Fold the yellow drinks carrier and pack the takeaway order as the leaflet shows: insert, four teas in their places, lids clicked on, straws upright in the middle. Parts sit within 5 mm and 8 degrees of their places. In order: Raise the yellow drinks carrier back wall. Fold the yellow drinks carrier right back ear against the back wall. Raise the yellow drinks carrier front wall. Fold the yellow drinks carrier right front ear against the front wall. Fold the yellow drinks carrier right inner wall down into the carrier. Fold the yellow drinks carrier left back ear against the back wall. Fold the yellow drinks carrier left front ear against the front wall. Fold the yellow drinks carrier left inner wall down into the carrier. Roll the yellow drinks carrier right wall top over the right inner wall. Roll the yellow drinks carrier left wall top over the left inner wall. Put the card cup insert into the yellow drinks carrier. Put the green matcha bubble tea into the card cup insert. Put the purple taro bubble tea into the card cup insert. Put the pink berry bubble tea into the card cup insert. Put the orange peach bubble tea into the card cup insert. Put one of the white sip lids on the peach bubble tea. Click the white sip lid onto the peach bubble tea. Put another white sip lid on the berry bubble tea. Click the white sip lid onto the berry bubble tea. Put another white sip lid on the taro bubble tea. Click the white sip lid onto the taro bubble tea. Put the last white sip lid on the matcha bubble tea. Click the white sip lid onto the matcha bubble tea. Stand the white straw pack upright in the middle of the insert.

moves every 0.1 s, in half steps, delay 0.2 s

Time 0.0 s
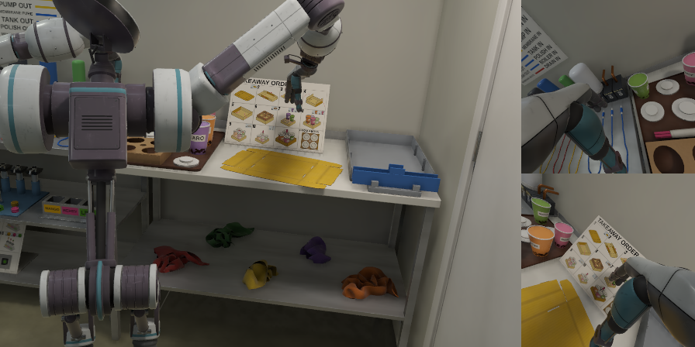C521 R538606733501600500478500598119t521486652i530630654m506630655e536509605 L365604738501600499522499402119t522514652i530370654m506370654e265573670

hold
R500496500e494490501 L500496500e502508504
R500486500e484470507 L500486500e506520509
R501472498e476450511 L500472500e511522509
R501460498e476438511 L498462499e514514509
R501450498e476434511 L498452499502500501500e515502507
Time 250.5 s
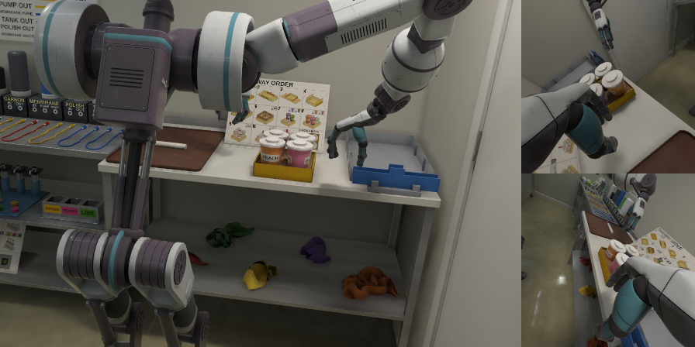C521 R576626639500600500426501568082t521507653i530609655m506609655e596495544 L475621715489599498405490531038t522471653i530413655m506412654e356575680

L411528529497540498500e477502492
L411526532498540499500e480500494
L411526529497542501500e486502496
L411526529497542501500e488500497
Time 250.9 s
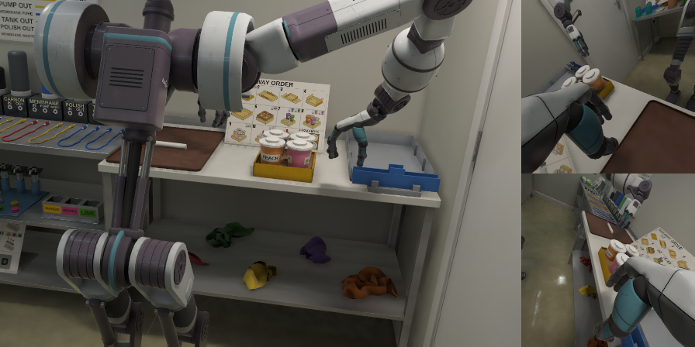C521 R576626639500600500426501568082t521507653i530609655m506609655e596495544 L457626721491600500418493557041t522473653i530411655m506411654e350577678

L410524531498540499500e489496498
L411526529497540501500e492496497
L411524529497542501500e496496500
L411526529497542501500e496496500
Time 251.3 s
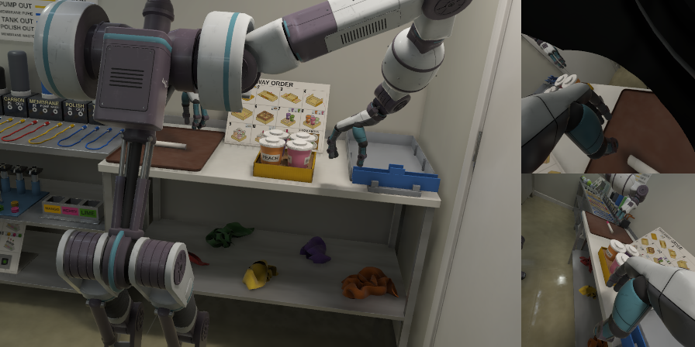C521 R576626639500600499426501568082t521507653i530609655m506609655e596495544 L439631727494600501438495578041t522473653i530411655m506411654e347577677

L411526532498542499500e494492501
L411526529498540499500e492478505
L411526529497540501500e491464504
L410522531499542502500e493452507
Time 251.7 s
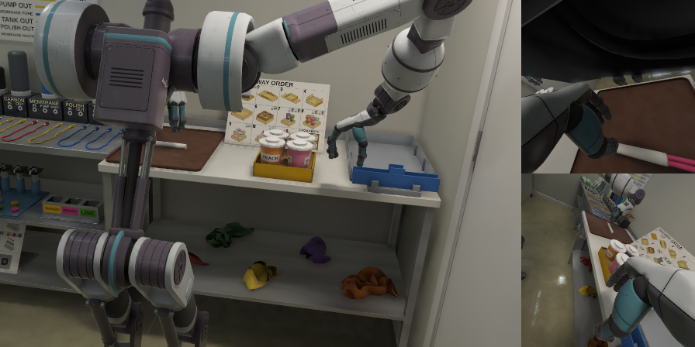C521 R576626639500600499426501568082t521507653i530609655m506609655e596495544 L421636733497600501463497593041t522473653i530411655m506411654e345577676

L410524531500542500500e497452512
L413524530498542499500e496458507
L422522526498540499500e500474504
L437516522500538500500
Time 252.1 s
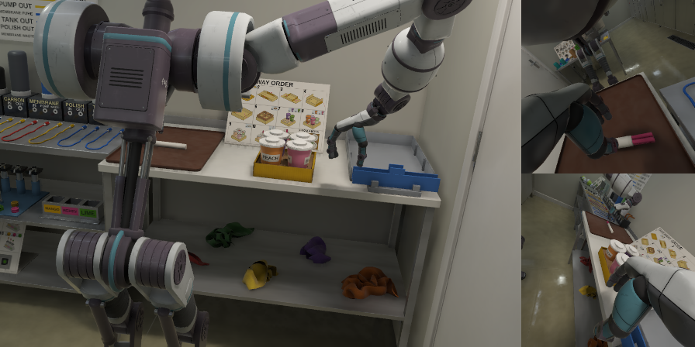C521 R576626639500600499426501568082t521507653i530609655m506609655e596495544 L406640738499600501487499599041t522473653i530411655m506411654e343569678

L462508511499526502500
L486504503
hold
hold
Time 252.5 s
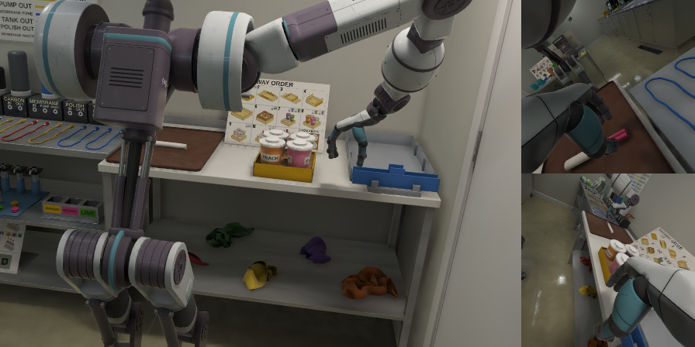C521 R576626639500600499426501568082t521507653i530609655m506609655e596495544 L391644743501600500515500599041t522473653i530411655m506411654e343565678

L500530504
L500558504503498502500
L501570503
L501554503502500501500
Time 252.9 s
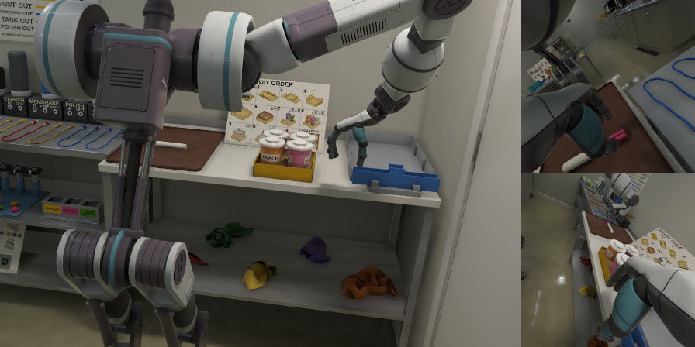C521 R576626638500600500426501568082t521507653i530609655m506609655e596494544 L391646743500600500516500599041t522473653i530411655m506411654e344566678

L499530502
L501512498
hold
Lt500498500i500502500m500501500
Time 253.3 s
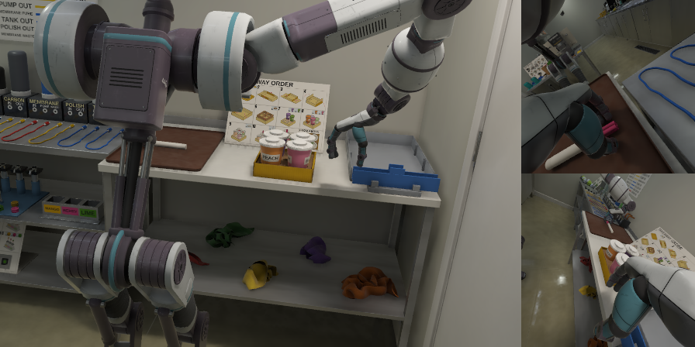C521 R576626639500600499426501568082t521507653i530609655m506609655e596494544 L391657744499600500516500599041t522473653i530411655m506411654e347572678

Lt500495500i500505500m500505500
Li500505500
Lt500496500i500506500m500505500
Lt499496500i500507499m500505500
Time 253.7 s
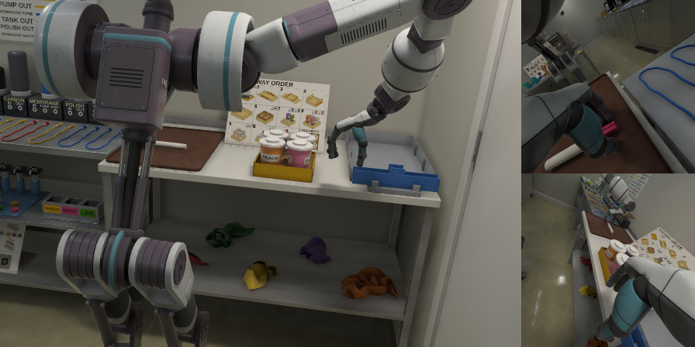C521 R576626638500600499426501568082t521507653i530609655m506609655e596495544 L391657744499600501516500599038t522471653i530412655m506412654e347572678

Li500508499m500505500
Lt500497500i500507499m500505500
Lt500497500i500506500m500505500
Lt500496500i500506500m500505500
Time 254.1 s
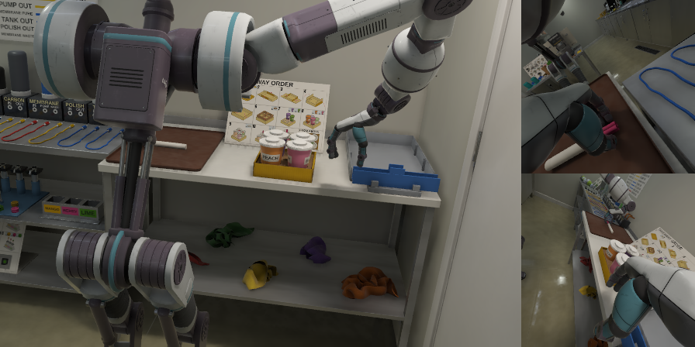C521 R576626638500600499426501568082t521507653i530609655m506609655e596495544 L391657743499600500516500599027t521466653i530417655m506419654e347572678

Lt500496500i500507500m500505500
Lt500501500i500508499m500501500
Li500509499m500499500
Li500506499
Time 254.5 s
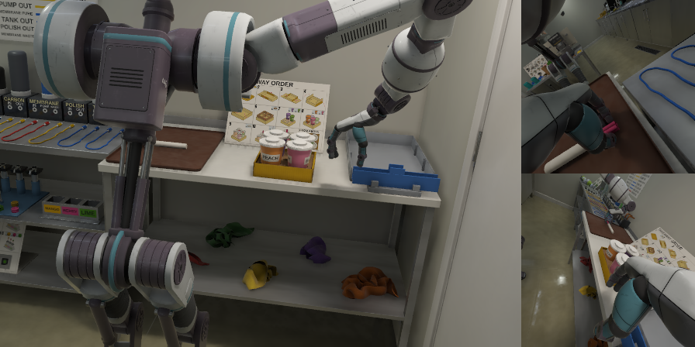C521 R576626638500600500426501568082t521507653i530609655m506609655e596495544 L391657743499600500516500599020t522463653i530421656m506424655e347572678

Lt500494499i500505498m500503499
Lt501489498i499507498m500505499
Lt501485497i499508497m500506498
Lt501487497i499509497
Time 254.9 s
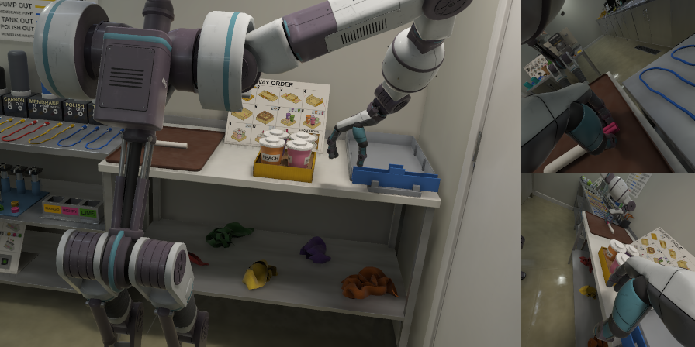C521 R576626638500600499426501568082t521507653i530609655m506609655e596495544 L391657743499600500516500599019t521465653i530425655m506424655e347572678

Li500510497
Lm501505498
hold
hold
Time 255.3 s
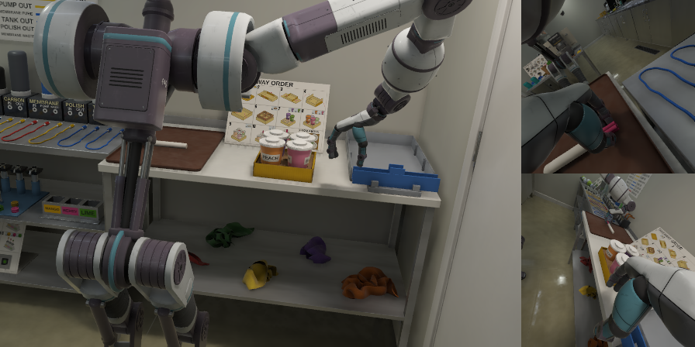C521 R576626638500600499426501568082t521507653i530609655m506609655e596495544 L391657744499600501516500599016t521462653i530425655m505426654e347572678

L507478500e493482503
L517452496504502500500e486468503
L539430487514512504500e474454500
L558426475522522507500e472452496
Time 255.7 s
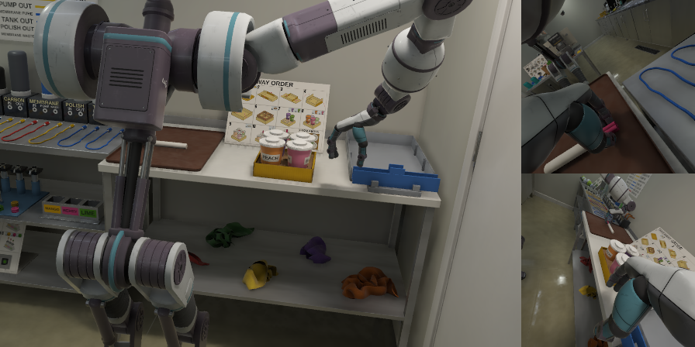C521 R576626638500600499426501568082t521507653i530609655m506609655e596495544 L391656743499600500516500599016t521462653i530426655m506426655e347571679

L573430466528528508500e482454503
L578432466528528508500e492454502
L580440467528528508500e503458507
L580440467528528508500e517442511
